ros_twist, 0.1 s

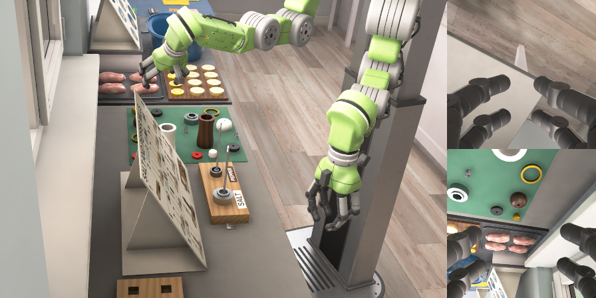R 580 -114 255, 5 -60 -80, 100 10 0, 72, tips 18 -44 147, 18 44 147, -18 43 147, -18 -43 146. L 384 502 177, 0 0 -100, -26 97 0, 21, tips 18 18 147, 18 -18 147, -18 -18 146, -18 18 147. Base. Camera 994 1253 887, -36 -78 -51, -92 37 8

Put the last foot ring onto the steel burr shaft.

right_twist: {linear: {x: -0.079, y: -0.172, z: -0.125}, angular: {x: 0.00, y: 0.01, z: -0.68}}
right_gripper: {position: 0.072}
right_thumb: {thumb_x: 0.000, thumb_y: 0.000, thumb_z: 0.000}
right_index: {index_x: 0.000, index_y: 0.000, index_z: 0.000}
right_middle: {middle_x: 0.000, middle_y: 0.000, middle_z: 0.000}
right_ring: {ring_x: 0.000, ring_y: 0.000, ring_z: 0.000}
left_twist: {linear: {x: 0.000, y: 0.000, z: 0.000}, angular: {x: 0.00, y: 0.00, z: 0.00}}
left_gripper: {position: 0.021}
left_thumb: {thumb_x: 0.000, thumb_y: 0.000, thumb_z: 0.000}
left_index: {index_x: 0.000, index_y: 0.000, index_z: 0.000}
left_middle: {middle_x: 0.000, middle_y: 0.000, middle_z: 0.000}
left_ring: {ring_x: 0.000, ring_y: 0.000, ring_z: 0.000}
cmd_vel: {linear: {x: 0.000, y: 0.000}, angular: {z: 0.00}}
